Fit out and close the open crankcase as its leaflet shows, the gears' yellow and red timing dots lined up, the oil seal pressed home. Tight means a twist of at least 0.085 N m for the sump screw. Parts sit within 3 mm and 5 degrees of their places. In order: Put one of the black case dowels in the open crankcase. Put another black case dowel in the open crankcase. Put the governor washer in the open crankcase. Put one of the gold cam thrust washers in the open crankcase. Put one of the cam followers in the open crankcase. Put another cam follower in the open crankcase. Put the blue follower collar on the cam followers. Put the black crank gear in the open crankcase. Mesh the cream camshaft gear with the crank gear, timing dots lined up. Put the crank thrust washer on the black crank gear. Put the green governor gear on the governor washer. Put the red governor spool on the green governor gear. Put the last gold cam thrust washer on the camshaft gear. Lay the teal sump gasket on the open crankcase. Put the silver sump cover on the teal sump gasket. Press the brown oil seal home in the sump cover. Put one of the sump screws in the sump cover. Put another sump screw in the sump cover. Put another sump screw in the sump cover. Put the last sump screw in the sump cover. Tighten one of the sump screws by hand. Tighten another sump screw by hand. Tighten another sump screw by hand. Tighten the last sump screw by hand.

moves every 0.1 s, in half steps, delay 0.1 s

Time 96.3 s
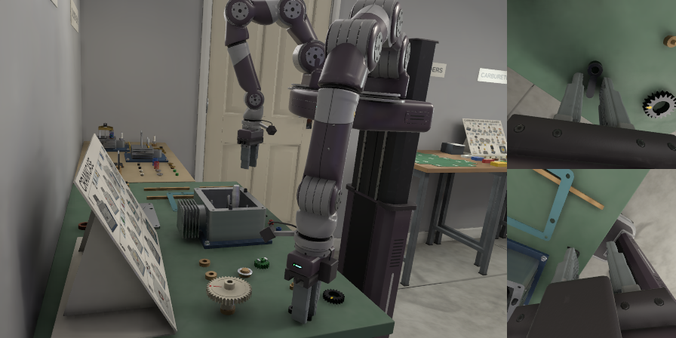C513 R499576583500600500551500586040e483451581 L529606414500600500561500580024e540482434

hold
L502498501500500500476
hold
hold
hold
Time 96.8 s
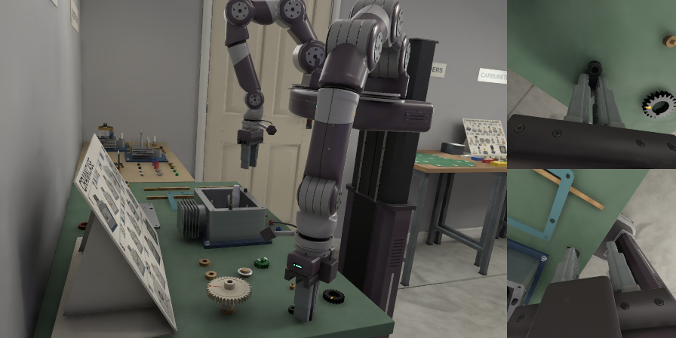C513 R499576583500600500551500586040e483451581 L529606414500600500561500580009e540482434

L500486503
L500464503
L499450509
L496446519
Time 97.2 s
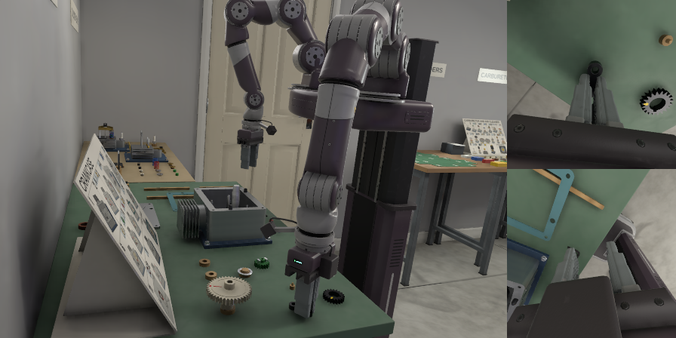C513 R499576583500600500551500586040e483451581 L529603414500600500561500580009e540479434

L484452540
L469460569
L461466590500502500500
L458466598
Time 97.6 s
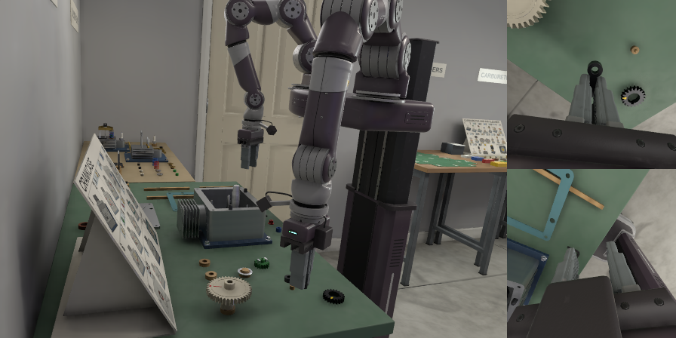C513 R499576583500600500551500586040e483451581 L524592425500600499561501579009e533466441

L456466601503502500500
L457466602503504500500
L457466602
L456464601500502500500e461464583
